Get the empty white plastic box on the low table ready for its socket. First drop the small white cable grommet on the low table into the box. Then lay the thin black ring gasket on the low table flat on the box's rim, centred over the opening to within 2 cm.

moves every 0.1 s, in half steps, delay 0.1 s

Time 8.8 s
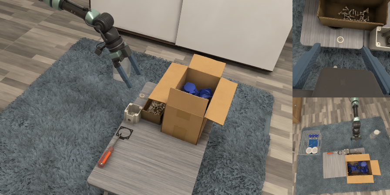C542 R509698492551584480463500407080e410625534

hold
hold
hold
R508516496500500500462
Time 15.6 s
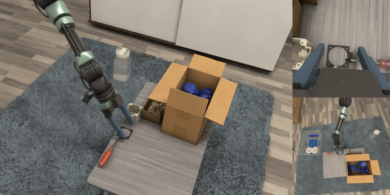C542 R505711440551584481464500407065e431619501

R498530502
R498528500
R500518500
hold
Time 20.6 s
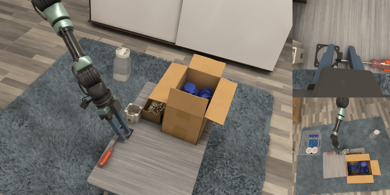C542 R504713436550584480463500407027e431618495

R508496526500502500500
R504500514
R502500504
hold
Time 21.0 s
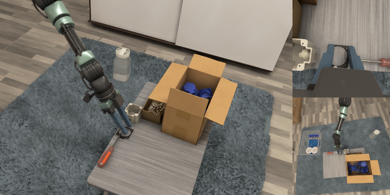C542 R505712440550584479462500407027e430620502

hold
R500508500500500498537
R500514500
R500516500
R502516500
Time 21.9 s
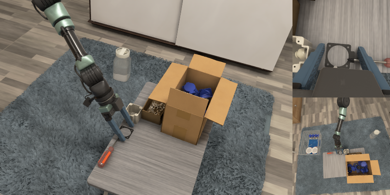C542 R505717440551584479462500407064e431618497

hold
hold
hold
R500502500500500500463
hold
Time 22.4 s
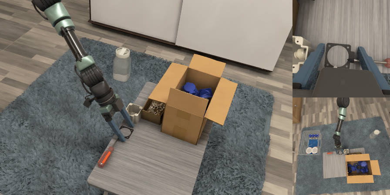C542 R505717440551584479462500408064e431618497

hold
R500502502
hold
hold
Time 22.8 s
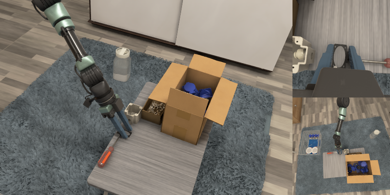C542 R505717440551584479462500408029e431618497

R500500504
R504496512
R504486512
R502474506
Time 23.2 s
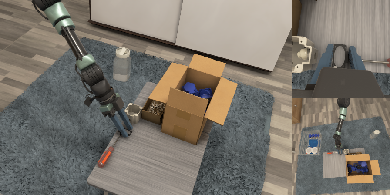C542 R506716442551584479462500408030e431619498

R500460500
R502444500
R506440518e486512546
R514446546500502500500e482512552
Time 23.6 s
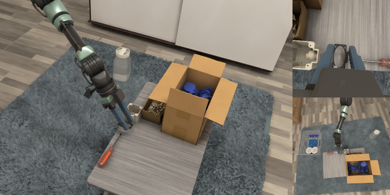C542 R506706442551584479462500408030e428622505

R520464562
R520486564
R518498554
R514502540
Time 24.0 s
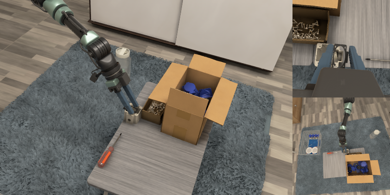C542 R510700455551584479461500408030e423624515

R508502524
hold
hold
hold
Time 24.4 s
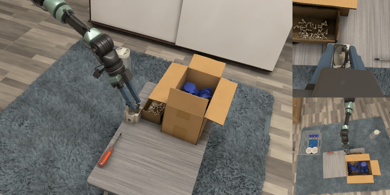C542 R511700460551584479461500408030e422624517

R504516500
R506528500
R504526498
R502516500
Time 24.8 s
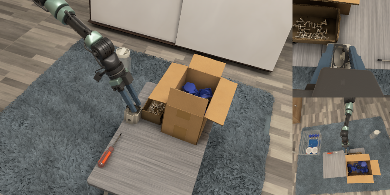C542 R512704460551584479461500408030e424624516

R500508500
R500502500500502502500
hold
R500500500500500500500
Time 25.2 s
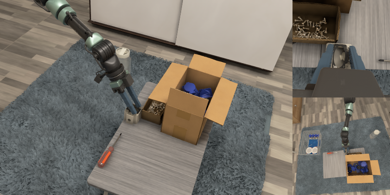C542 R512705460550584478460500408030e425623516

hold
hold
R500500500500500500540
R500500500500500500540
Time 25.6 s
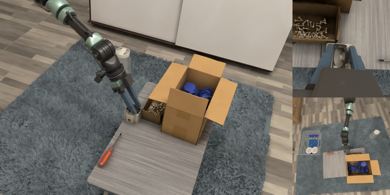C542 R512705460550584479461500408031e425623516

R500500500500500500536
hold
hold
hold
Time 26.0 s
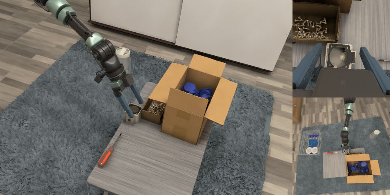C542 R512705460550584479461500408074e425623516

R500498500
R500486500
R496472500
R488460506
R476452510
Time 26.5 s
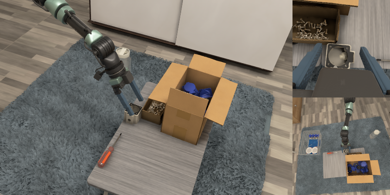C542 R511701460550584478460500408074e424624517

R462452516e436524510
R452456520e420528494
R454464520
R464472514
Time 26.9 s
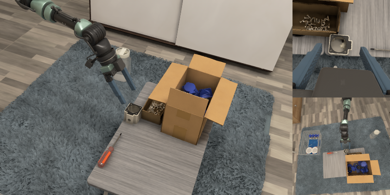C542 R503691463550584478461500408074e410629518

R482484508
hold
hold
hold
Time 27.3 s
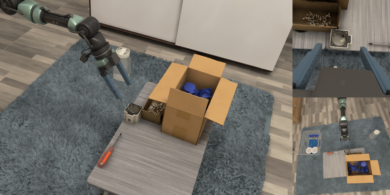C542 R499688465550584478460500408074e399631510

hold
hold
hold
hold
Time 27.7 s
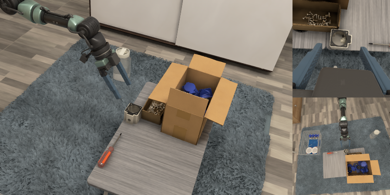C542 R499688465550584479461500408074e399631510

hold
hold
hold
hold
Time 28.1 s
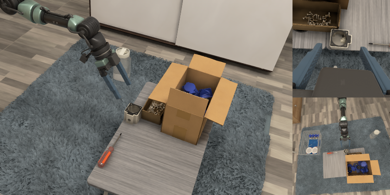C542 R499688465550584479461500408074e399631510

done
